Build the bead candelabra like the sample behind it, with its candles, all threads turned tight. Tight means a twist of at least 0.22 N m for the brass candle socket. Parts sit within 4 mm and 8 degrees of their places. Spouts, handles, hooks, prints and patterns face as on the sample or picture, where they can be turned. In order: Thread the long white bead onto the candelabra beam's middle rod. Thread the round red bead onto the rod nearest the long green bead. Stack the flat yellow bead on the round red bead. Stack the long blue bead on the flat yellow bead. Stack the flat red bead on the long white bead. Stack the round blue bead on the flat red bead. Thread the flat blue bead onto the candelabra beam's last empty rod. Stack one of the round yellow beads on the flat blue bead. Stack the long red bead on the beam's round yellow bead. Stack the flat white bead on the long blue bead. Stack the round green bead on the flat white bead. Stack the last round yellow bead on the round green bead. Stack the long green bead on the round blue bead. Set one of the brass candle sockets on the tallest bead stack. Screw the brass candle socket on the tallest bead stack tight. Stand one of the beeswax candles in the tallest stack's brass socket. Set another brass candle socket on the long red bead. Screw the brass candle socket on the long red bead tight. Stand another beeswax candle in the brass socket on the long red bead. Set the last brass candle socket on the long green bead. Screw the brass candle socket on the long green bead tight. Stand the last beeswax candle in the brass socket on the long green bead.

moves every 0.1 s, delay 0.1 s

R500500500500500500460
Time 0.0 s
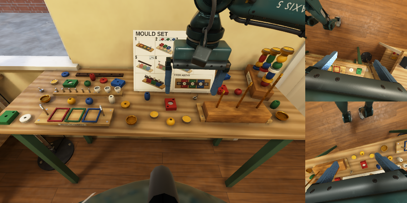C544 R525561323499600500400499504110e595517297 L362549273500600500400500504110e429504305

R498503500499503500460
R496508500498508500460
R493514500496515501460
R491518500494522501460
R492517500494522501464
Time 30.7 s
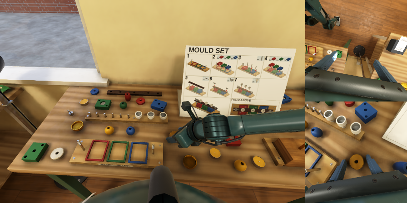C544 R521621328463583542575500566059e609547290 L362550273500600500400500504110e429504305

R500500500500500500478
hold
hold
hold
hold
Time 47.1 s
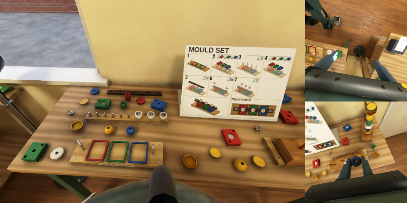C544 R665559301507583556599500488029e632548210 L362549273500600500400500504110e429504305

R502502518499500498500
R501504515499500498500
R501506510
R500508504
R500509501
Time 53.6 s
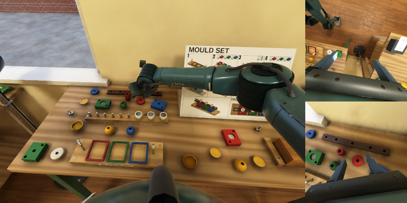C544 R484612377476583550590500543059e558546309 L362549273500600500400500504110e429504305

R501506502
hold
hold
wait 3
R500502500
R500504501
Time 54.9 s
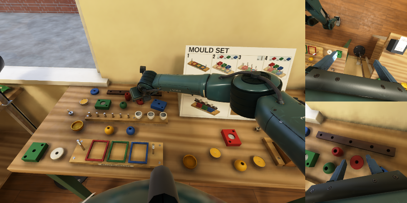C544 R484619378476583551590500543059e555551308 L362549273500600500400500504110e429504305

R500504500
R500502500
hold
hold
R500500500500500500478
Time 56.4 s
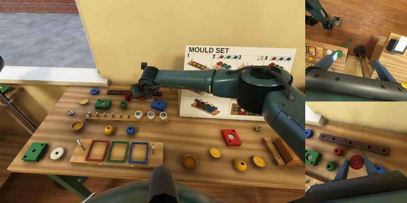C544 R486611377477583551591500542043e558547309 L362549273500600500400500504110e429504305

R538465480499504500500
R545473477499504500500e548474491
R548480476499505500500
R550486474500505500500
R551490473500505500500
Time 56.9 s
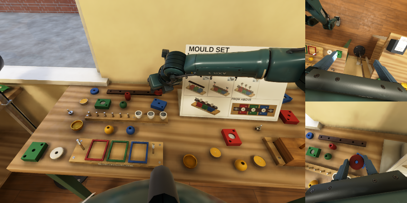C544 R508595366480583553594500535043e581533306 L362549273500600500400500504110e429504305

R552492473499505500500
R552492474499505500500
R552491474500505500500e544492468
R552491473500505499500
R552491473499505499500
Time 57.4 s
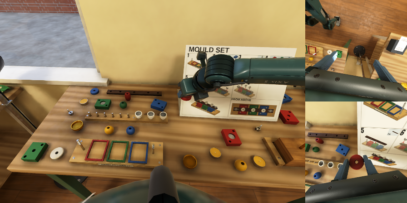C544 R534590353484582555596500527043e606530292 L362549273500600500400500504110e429504305

R552492473499505500500
R552491474499505500500
R552490474499505500500e532501449
R551490474500505499500e529504446
R550490474500504500500e524506443
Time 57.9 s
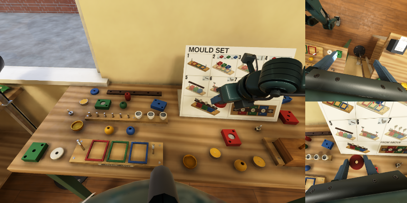C544 R561585339489583555598501519043e626530269 L362549273500600500400500504110e429504305

R551490474499504500500
R551490474499504500500
R551490473499504499500
R551489473500504499500
R550489473500504500500
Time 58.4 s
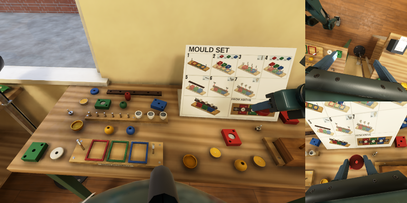C544 R587579326493583556599500512043e636536238 L362549273500600500400500504110e429504305

R550489474500504500500
R550489474499503500500
R550488473499502500500
R550488473500502500500e488517466
R550488473500502500500e488518471
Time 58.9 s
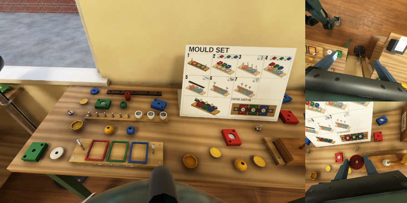C544 R614573312496583556600500506043e634545213 L362549273500600500400500504110e429504305

R549489474500502500500
R549490475499502499500
R547493479
R542497485500501500500e497505495
R528503495500501500500
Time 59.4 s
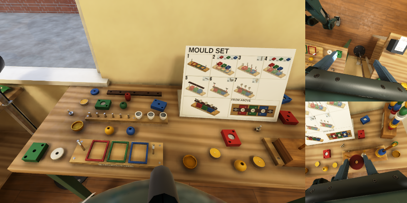C544 R639569300498583556600500504043e629552201 L362550273500600500400500504110e429504305

R515507503
R505506505
R501502502
hold
hold
hold
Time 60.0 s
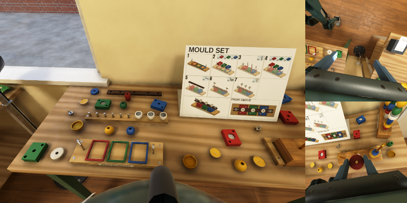C544 R645571300498583556600500503043e629552202 L362549273500600500400500504110e429504305

R500500504
R500500508
R499500514
R499501518
R499502518
R500503515
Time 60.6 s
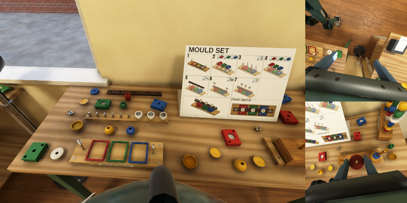C544 R644571306498583556600500503043e631550205 L362549273500600500400500504110e429504305

R500505508
R500507503
R500508500
R500510499
R500513499e498505496
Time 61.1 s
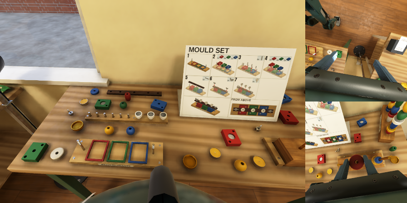C544 R644574310498583556600500503043e632548208 L362549273500600500400500504110e429504305

R500517500e498506496
R500523500
R500529500
R500531499
R500529499
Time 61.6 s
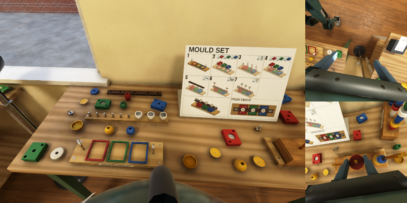C544 R644584310498583556600500503043e631549206 L362549273500600500400500504110e429504305

R500525499
R500519500e499504499
R500513500e499504499
R499508500
hold
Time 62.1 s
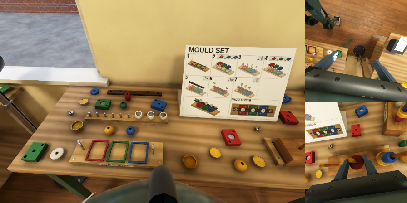C544 R644596310499583556600500502043e630550205 L362549273500600500400500504110e429504305

hold
hold
R500500500500500500516
hold
hold
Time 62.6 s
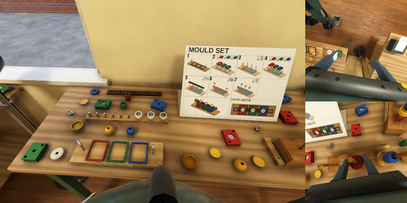C544 R644597310499583556600500502050e630550205 L362550273500600500400500504110e429504305

hold
R500498499
R500492495
R498484490500499500500
R492474484500497500500
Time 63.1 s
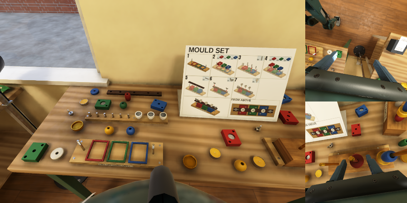C544 R644595308499583556600500503059e630550204 L362549273500600500400500504110e429504305

R484467480500494500492
R473470480499490500500e492507486
R463479484499486500500e493508488
R453490490499483501500e496505494
R447499495499481501500e499501498
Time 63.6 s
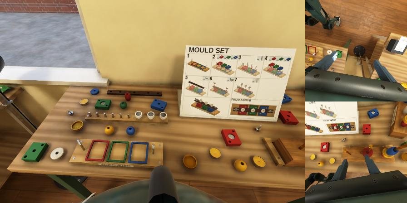C544 R631581299490583555598499519051e626553197 L362549273500600500400500504110e429504305

R444505499499481500500e501500501
R443507503500482500500e504497507
R444507508500484500500e508495514
R445509511500485501500
R445508514500487501500
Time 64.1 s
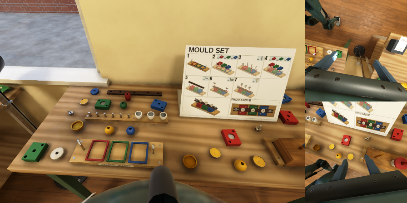C544 R602584300474584548587499548051e628552199 L362549273500600500400500504110e429504305

R446509516500489500500
R447508518500490500500
R447508520500491500500
R448508521500492501500
R448508521500493501500
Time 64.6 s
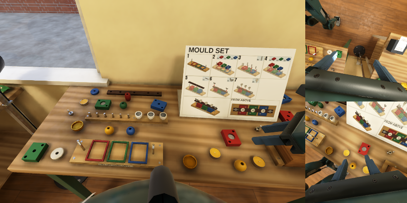C544 R574589309465584542577500564051e635543220 L362550273500600500400500504110e429504305

R448507522501494500500
R448507521501495500500e490479570
R447507520501495500500e484479569
R447506519501496501500
R447506517500496501500
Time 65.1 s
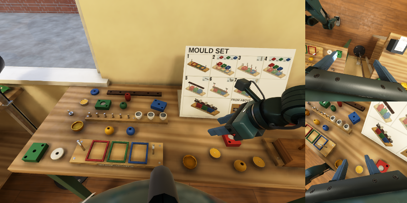C544 R547593318461584538569500572051e632532256 L362550273500600500400500504110e429504305

R446505516500497500500
R446505515501498500500e460495556
R445505514501498501500e458498550
R446504512e456501544
R445504511e454504540
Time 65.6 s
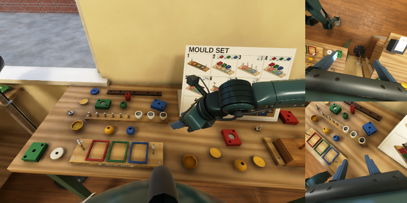C544 R519596326458584536566500575051e614528286 L362549273500600500400500504110e429504305

R445505510e450506536
R445507509501499501500e451508530
R446510509e448510526
R448514508
R454519507
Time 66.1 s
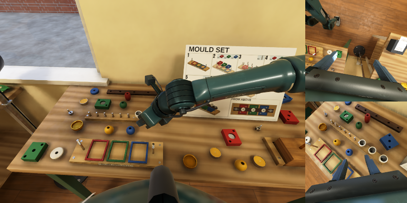C544 R490600330458583536565500576051e588532303 L362549273499600500400499504110e429504305

R464525506
R479522504
R492517502
R499510501
hold
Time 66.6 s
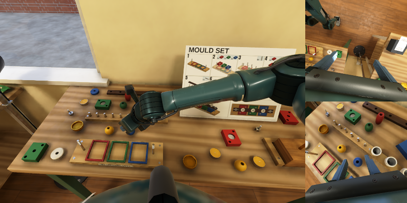C544 R477610332458583536565500576051e571541308 L362550273500600500400500504110e429504305

hold
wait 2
R501502500
R501504500
R501509499e499504500
R500512499e498506500
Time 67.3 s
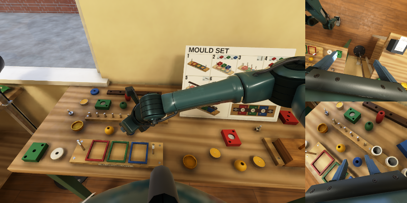C544 R477611332457583536565500576051e572542308 L362550273500600500400500504110e429504305

R500515499e497508500
R500515500e497508500
R501514500
R500511500
R500508500
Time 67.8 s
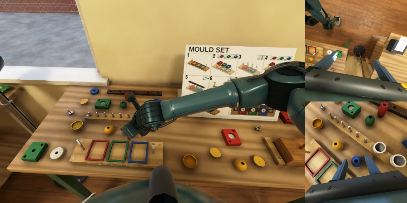C544 R477618332458583536565500576051e570545308 L362549273500600500400500504110e429504305

R500505500
hold
hold
R500500500500500500478
hold
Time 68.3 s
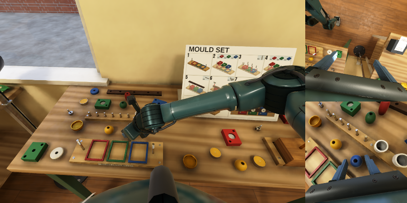C544 R477620332457583536565500576051e570547308 L362549273500600500400500504110e429504305

hold
hold
hold
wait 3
R501491500
R503480500
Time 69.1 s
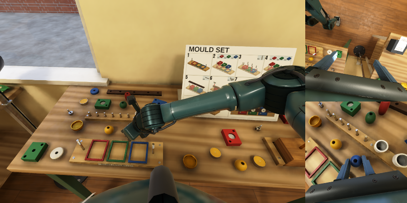C544 R477620332457583536565500576035e570547308 L362549273500600500400500504110e429504305

R510465499500501500500
R519456498500502500500e522469497
R532456497500503500500e531466492
R542463496500504500500
R550474495500504500500
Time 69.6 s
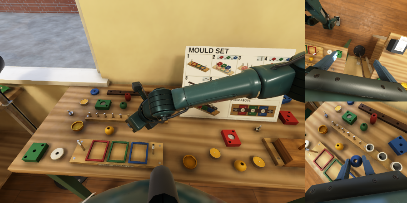C544 R485604331458583537567500574035e580536307 L362550273500600500400500504110e429504305

R554481495500504500500
R556486495500505500500e550488470
R557489494500506499500e548488466
R557490493499506499500
R557490492499506499500
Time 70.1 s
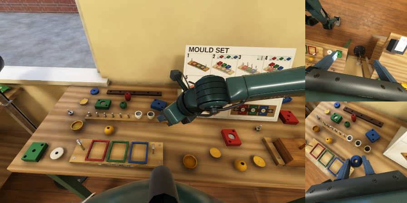C544 R513593329461583541573500568035e605528293 L362549273500600500400500504110e429504305

R558490491500507500500
R558490491500508500500e539500447
R557489490500508499500
R556488489499508499500
R557488489499509500500
